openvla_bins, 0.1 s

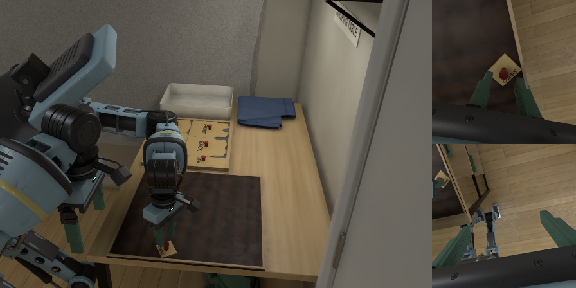R -244 153 742, -3 86 50, -7 50 -86, 110. L -136 251 1051, -3 86 50, -55 41 -73, 35. Base. Camera 809, 3 -86 -50

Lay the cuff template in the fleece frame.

128 128 128 128 128 128 255 128 132 130 128 128 128 82 128 128 128
